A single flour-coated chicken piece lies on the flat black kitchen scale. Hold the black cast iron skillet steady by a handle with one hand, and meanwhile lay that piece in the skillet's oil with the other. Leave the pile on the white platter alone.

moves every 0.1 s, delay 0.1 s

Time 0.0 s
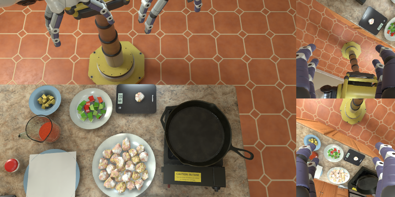C572 R436693392500600500590500545202t529383735i529616735m471616735r471384735e320634390 L526692405500600500411500455202t529617735i529383735m471383735r471617735e589632502

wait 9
R501500500t500501500i500499500m500499500r500501500 L501500499t500499500i500501500m500501500r500499500
R504502497t500512500i500488500m500488500r500512500 L505502493499499501500t500488500i500512500m500512500r500488500
R509505493499499499500 L512504486497498502500
R514509489499497499500t500510500i500489500m500489500r500511500 L520508478495497504500t500489500i500511500m500511500r500489500
R518511487499496499500t500506499i500490499m500490499r500510499 L525510472493497505500t500494500i500511500m500511500r500489500e517515502
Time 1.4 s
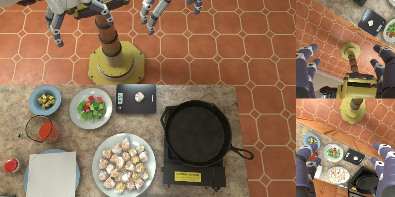C572 R437694390501600500589500545187t529393735i529606735m471606735r471394735e322634389 L528693402499600498411498454188t529607735i529394735m471393735r471607735e590634502

R522514484498496498500t500505500i500489500m500489500r500511500e513504493 L531512467492496507500t500495500i500511500m500511500r500489500e520518504
R524517482497495497500t500506500i500489500m500489500r500511500e513505492 L534512464490495507500t500495500i500511500m500511500r500489500e523521505
R525520481496494496500t500507500i500489500m500489500r500511500e512507490 L536514464489494507500t500493500i500511500m500511500r500489500e525523506
R527522481496494496500t500508500i500489500m500489500r500511500e513509488 L536515463489494507500t500492500i500511500m500511500r500489500e525524507
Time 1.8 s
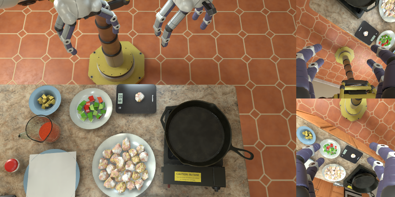C572 R446700383502600498586499551168t529401735i529594735m471594735r471406735e328637385 L539698388490599488415485450168t529599735i529406735m471406735r471594735e598641501

R526523481497494496500t500508500i500489500m500489500r500511500e513510488 L536515463489494507500t500492500i500511500m500511500r500489500e524524507
R525523481497494496500t500509500i500489500m500489500r500511500e511511489 L536516464488494507500t500492500i500511500m500511500r500489500e523525508
R525525481496495496500t500509500i500488500m500488500r500512500e510512488 L537517464488493507500t500492500i500511500m500511500r500489500e523527508
R525526481496495496500t500509500i500489500m500489500r500511500e510512488 L538517464488493507500t500491500i500511500m500511500r500488500e522527507
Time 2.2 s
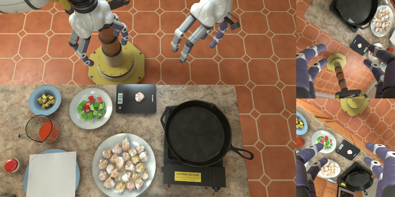C572 R457709375507600494581498559144t529411735i529581735m471581735r471419735e334641380 L553704371480594474422469446145t529589735i529419735m471419735r471581735e607651502

R525527481496494496500t500509500i500488500m500488500r500512500e509512488 L538518464488494507500t500491500i500511500m500511500r500488500e521527506
R523527482496494495500t500509500i500488500m500488500r500512500e508513488 L536518465488494507500t500490500i500512500m500512500r500488500e519527505
R522528483497494495500t500510500i500488500m500488500r500512500e507514488 L535517465488494507500t500490500i500512500m500512500r500488500e518527505
R522529484497494496500t500510500i500488500m500488500r500512500e508515488 L536518465488493507500t500490500i500512500m500512500r500488500e517528504
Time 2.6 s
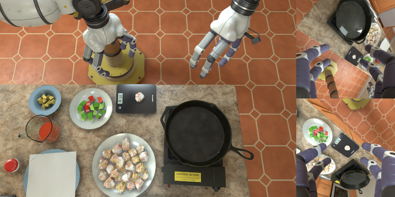C572 R468720366512599490575498566118t529423735i529566735m471566735r471434735e340646374 L568711355473587459431453445120t529578735i529433735m471432735r471567735e615662502

R522530483496494496500t500510500i500488500m500488500r500512500e508515489 L537519464488493507500t500491500i500512500m500512500r500488500e516528502
R521531484496494496500t500511500i500488497m500488497r500512497e507515489 L536520465488494507500t500489500i500512500m500512500r500488500e515528501
R520530484496494495500t500512500i500488489m500488489r500512489e506515489 L534519465488493507500t500489500i500512500m500512500r500488500
R520531484497494495500t500512500i500489484m500489484r500511484e506517488 L534520464488493507500t500488500i500513500m500513500r500488500
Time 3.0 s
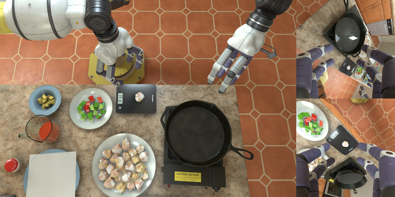C572 R477733359516598487569498573091t529436735i529552734m471552734r471448734e345653369 L583718339468577445442438448093t529565735i529447735m471447735r471553735e621673501

R519532485497494496500t500512499i500495490m500495490r500505490e506518488 L534522463488493507500t500488500i500513500m500513500r500487500
R519533485497494496500t500512491i500496490m500496490r500504490e506518488 L535523462488493507500t500488500i500513500m500513500r500487500
R518534486496494496500t500512484i500497492m500497492r500503492e505518489 L532522462488493507500t500487500i500512500m500512500r500488500
R517533487496494495500t500510482i500497493m500497493r500503493e504518489 L530522462489493507500t500487500i500506500m500506500r500494500
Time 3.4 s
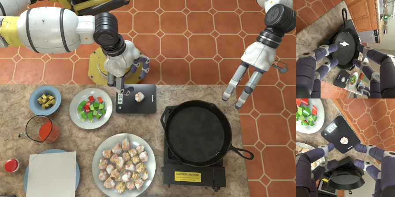C572 R486747352522597486562498579064t529452732i529541720m471541720r471459720e349660364 L596727322465565432454425453062t529550735i529462735m471462735r471538735e625685496

R515533488497495495500t500504491e503518490 L528523462489493507500t500487500i500504500m500504500r500496500
R514533488497495496500t500502495e502518490 L528525459488493507500t500497499i500502499m500502499
R512531490497495496500t500502499i500499500m500499500r500501500e502518491 L525526460489493506500t500497499i500508498m500508498r500492498
R511527492497495496500t500501503i500495498m500495498r500505498e500516492 L521524460490493506500t500494500i500501500m500501500r500499500
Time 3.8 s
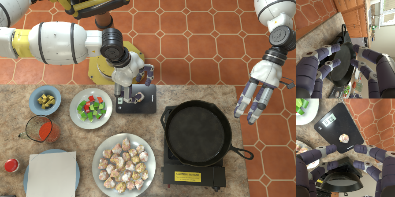C572 R492761347527595483555499584052t529461716i529538713m471538713r471462713e353668360 L608736305464551422466415460041t529535735i529469735m471469735r471531735e626699488

R508524493498496497500t500499503i500500499m500500499r500500499e500514493 L514521463493495504500t500494499i500506498m500506498r500494498
R506522494498497497500t500500498i500501500m500501500r500499500e500512494 L509520466t500490497i500511496m500511496r500489496
R505519495t500501494e499510495 L504516471497498500500t500499501i500497501m500497501r500503501
R503515497499499498500e500508496 L500513476t500500501i500494502m500494502r500506502
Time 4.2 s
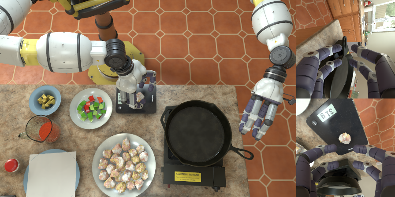C572 R497771343531593482549500587050t529461717i529536712m471536712r471464712e354674357 L614745289465542416473410466028t529529733i529476732m471476732r471524733e623711475

R502511499 L499509482
R501508499 L497506487
R500505499 L498504494
L499501498
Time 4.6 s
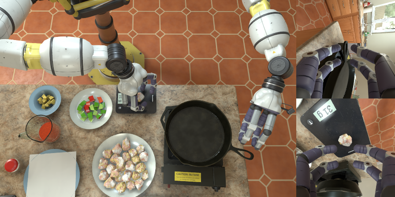C572 R498777342533593482549500587049t529462712i529537712m471537712r471463712e355677355 L614749281466541415474409467033t529529734i529471734m471471734r471529735e619715467

L500499500500499500500
hold
hold
R500500500500499500500
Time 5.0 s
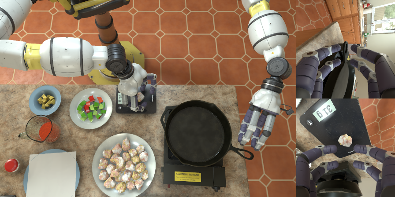C572 R498777342533593482549500587049t529462712i529537712m471537712r471463712e355677355 L614749280467540415474409467033t529529734i529471734m471471734r471529735e619715467

R501502501
R501504501
R501506501
R500506501
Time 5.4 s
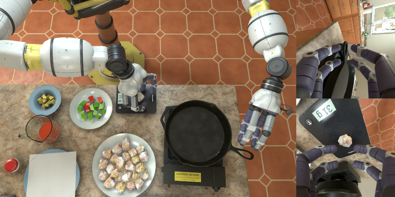C572 R498778342533593482548500588049t529462712i529537712m471537712r471463712e355678355 L614749280467540415474409467033t529529734i529471734m471471734r471529735e619715467

R500506500
R500505500
R500505500
R500505500
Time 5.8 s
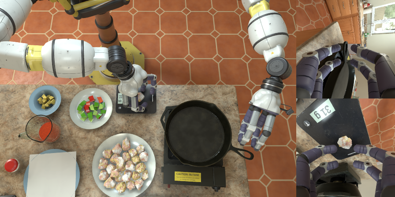C572 R498780342533593482548500588049t529462712i529537712m471537712r471463712e355679355 L614749280467540415474409467033t529529734i529471734m471471734r471529735e619715467

R500505500
R500505500
R500505500e501499501
R500505500
